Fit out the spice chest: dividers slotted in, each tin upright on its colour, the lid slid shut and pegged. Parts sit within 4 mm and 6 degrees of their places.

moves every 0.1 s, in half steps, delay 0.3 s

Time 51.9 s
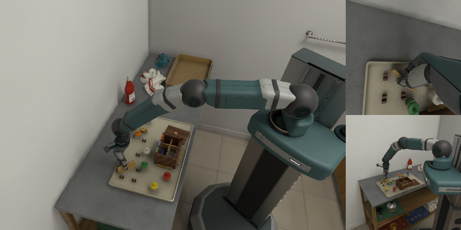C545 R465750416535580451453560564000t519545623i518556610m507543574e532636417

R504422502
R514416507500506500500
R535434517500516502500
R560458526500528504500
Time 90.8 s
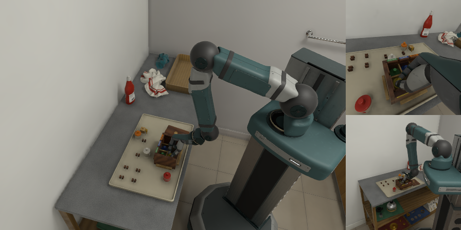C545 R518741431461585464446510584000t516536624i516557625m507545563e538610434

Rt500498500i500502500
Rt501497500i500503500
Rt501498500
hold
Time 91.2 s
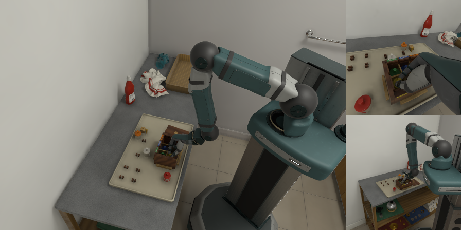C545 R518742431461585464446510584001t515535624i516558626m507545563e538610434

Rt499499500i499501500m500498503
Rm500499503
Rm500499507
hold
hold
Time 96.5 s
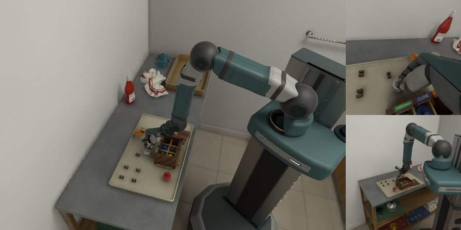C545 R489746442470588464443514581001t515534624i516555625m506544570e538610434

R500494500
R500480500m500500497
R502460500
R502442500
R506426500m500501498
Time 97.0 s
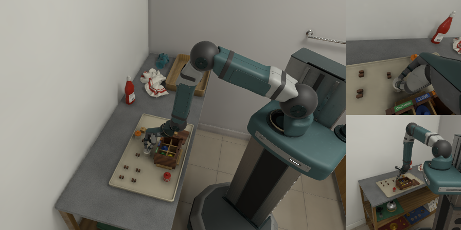C545 R489745442470588464443514581001t515534624i516555625m506544566e538609434

R516416499500500500500
R538428497500502500500
R569458495500504500500
R595484495500508500500
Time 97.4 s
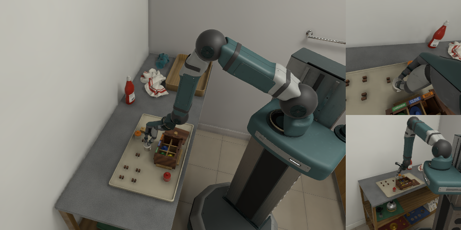C545 R490732442470588464443514581001t515534624i516555625m506545563e541599433

R611496494500510500500
R605500494500510500500
R583502494500508500500
R550506496
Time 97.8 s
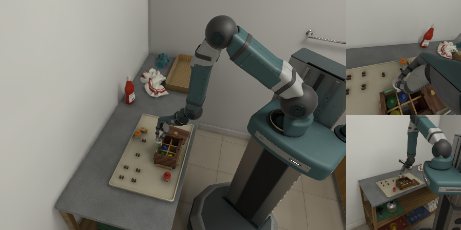C545 R506724441468588465447514584001t515534624i516555625m506545563e547588434

R522508500
R504508500
hold
R500500500
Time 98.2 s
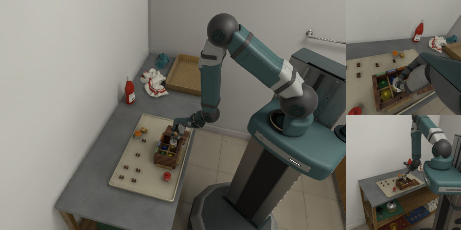C545 R521724440467588467451513586001t515534624i516555625m506545563e549587437

hold
Rt502512496
R500502502
R498506502500502500500
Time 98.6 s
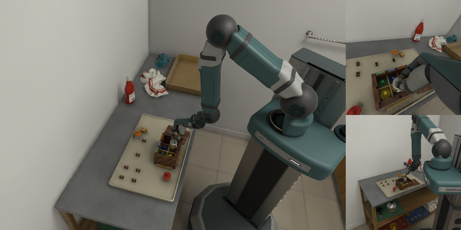C545 R521725441467588467451513586001t515534624i516555625m506545563e549588438

R498514502
R500526502
R500542502
R500556500
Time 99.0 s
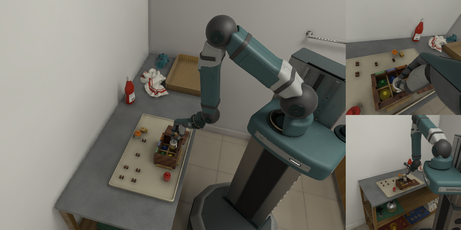C545 R520726441466588467451514586001t516535624i516555626m506545563e548589438

R500558500
R500546500
R500530500
R502518500
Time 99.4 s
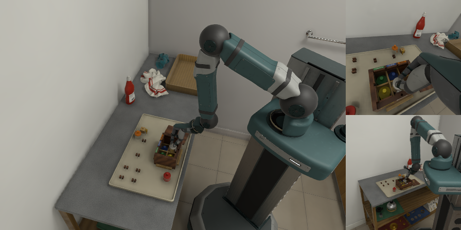C545 R520736441467588467451514586001t516535624i516555626m506545563e545598440

hold
R500502500
R500500500
hold
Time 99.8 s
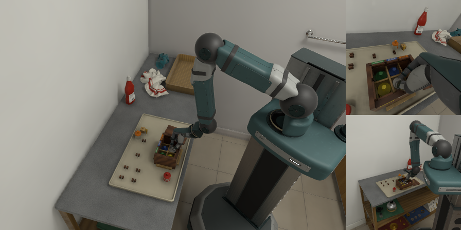C545 R520742441467588467451514586001t516535624i516556626m506545563e542606441

hold
Rt501506498i501494498
R500500500t501500500i500499500
Rt500498500i500502500
Rt500497500i500503500
hold
Ri500503500m500500501
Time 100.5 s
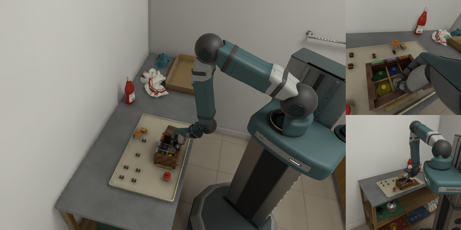C545 R520742441467588467451514586002t516534624i516557626m506545563e542606441

Rt499501500i499503500m500501503
Rm500499506
Rm500498508
hold
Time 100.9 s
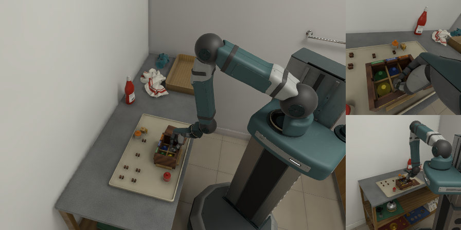C545 R520742441466588467451514586006t516531624i516559626m506545563e542606441

Rm500499504
Ri499501500m500500502
hold
Ri499502500
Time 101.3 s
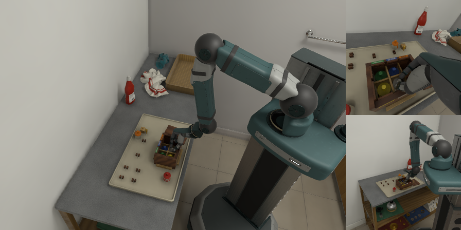C545 R520742441466588467451514586004t515532624i516561626m507543572e542606441

hold
R502492500
R504476502
R504462504
R502454504i500499500m500500501
R492462505506492498500
R479478511516480497500
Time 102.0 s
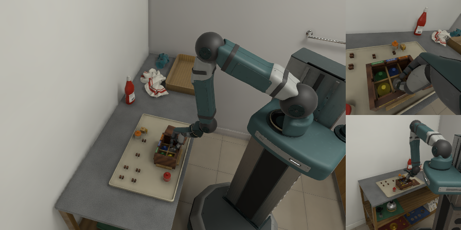C545 R521740441467588467451514586005t515533624i515562626m507544573e543604441

R463490517528466496500
R448496522539452493500
R438496528549444492500m500500501
R434498529557438492500
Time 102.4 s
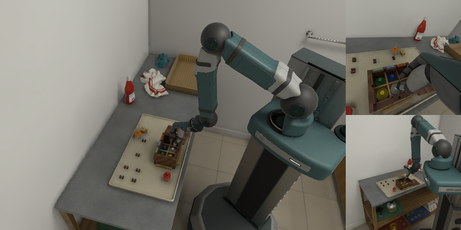C545 R519732443469590470446509584005t515533624i515561626m507544573e546596440

R432498529561436492500
R434500527561438490500
R436500527563440489500
R436502527565442491500
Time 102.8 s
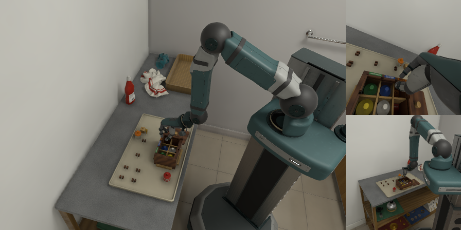C545 R508732449482598493418489556005t515533624i515561626m507544574e545596439

R436504527567444491500
R438504528567446489500
R442504528567450489500
R446506526563456491500
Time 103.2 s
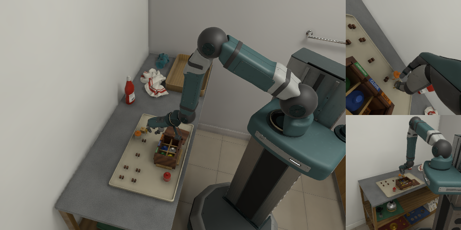C545 R494732457484594531402481508005t515533624i515561626m507544574e543600437

R456510521553464492500
R467512514538474495500
R481520509524484498500
R492532503
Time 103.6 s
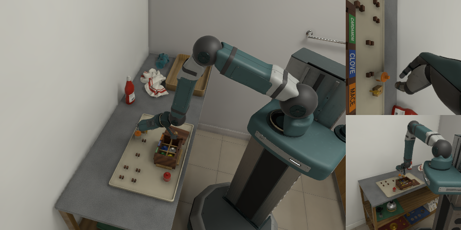C545 R481732464473573563406495466005t515533624i515561626m507544574e540607436

R498532500
R500516500500500500500
hold
R502500498
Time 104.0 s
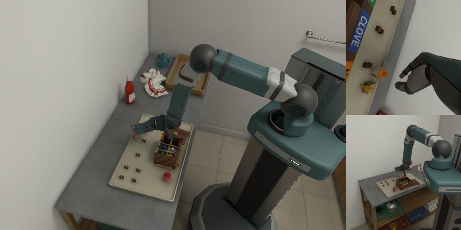C545 R476736467466560573411505454005t515533624i515561626m507544574e538614436

hold
R500506500t500496501i500504500
R498514504
R498522506t500496500
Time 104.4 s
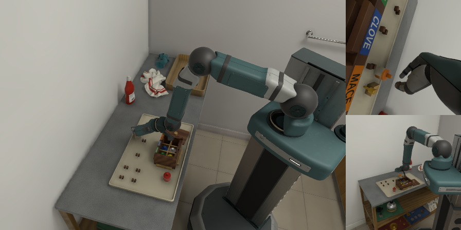C545 R476738467466560573411505454005t515533624i515561626m507544574e538616437

R498528506
R498526504
R500520500
R500512498
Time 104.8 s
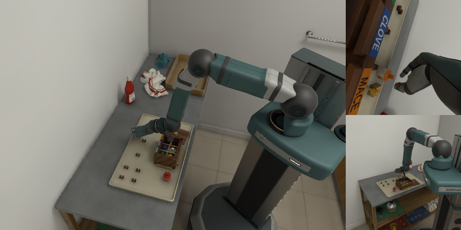C545 R476741467466560573411505454010t515529625i515564626m507544574e537619437

hold
hold
hold
Rt500505500i500495500
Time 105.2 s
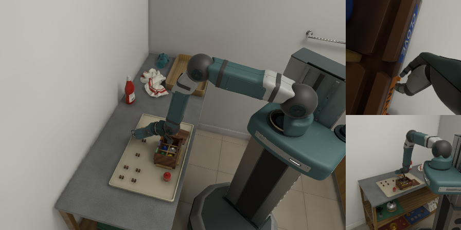C545 R475746467466560573411505454011t515528624i515565626m507544574e537624437

hold
R500500502i500494500
Rt500504500i501494500
Rt500503500i501494500
Rt500503500i501494500
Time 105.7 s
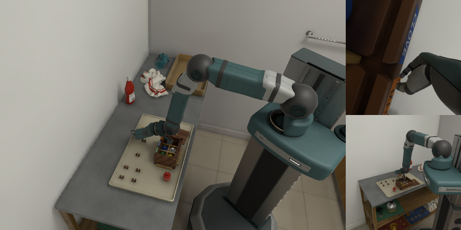C545 R475746467466560573411505454005t515532624i515561626m507544574e537624437

Rt500501500i500497499
Rt501506498i501493497m500500498
Rt501510497i502490496m500500497
Rt501512496i502489496
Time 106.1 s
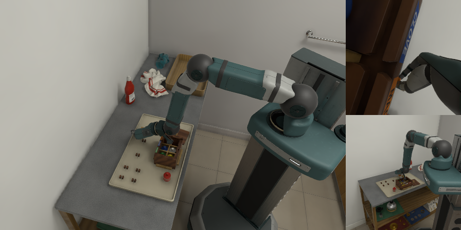C545 R475746468466560573411505454001t515534625i516557626m507544574e537624437

Rt501512496i502489496m500500497
Rm500500497
Rm500500497
Rm500500497
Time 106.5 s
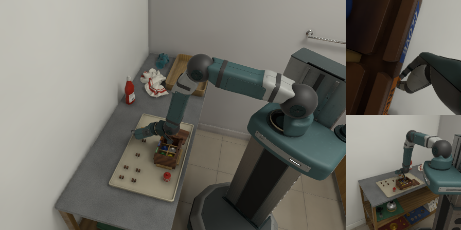C545 R475746468466560573411505454000t515535624i516555625m507544572e537624437

hold
Rm500500497
R500494500
R500482500m500500497
R500464500
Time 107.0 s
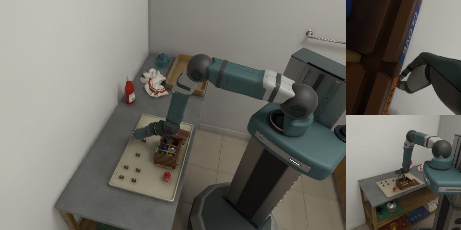C545 R475746468466560573411505454000t515535624i517555625m507544568e537624437

R500448500m500501497
R504430498
R510416497
R529426488
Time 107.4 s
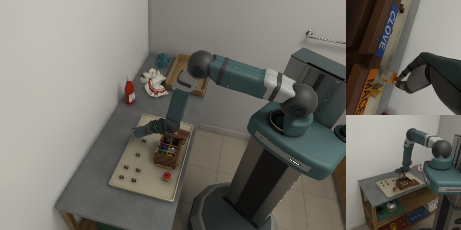C545 R475741468466560573411505454000t515535624i517555625m507544565e537620437

R554452480
R581478468
R603492459
R614498454
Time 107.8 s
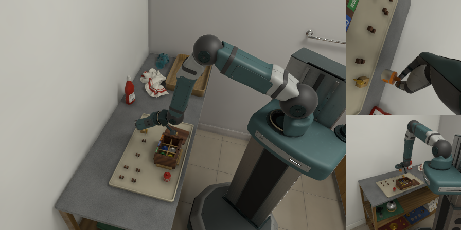C545 R479725465466560573411505454000t515535624i517555625m507545563e540605436

R609500456
R593502463500500500500
R568504475
R541506485
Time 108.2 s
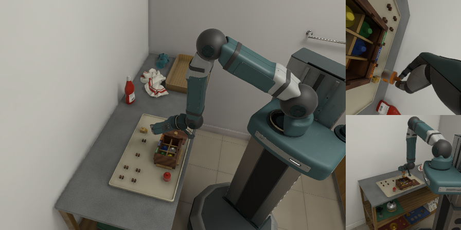C545 R501723456466560572411505454000t515535624i517555625m507545563e542599435

R516508495
R504508500
hold
hold
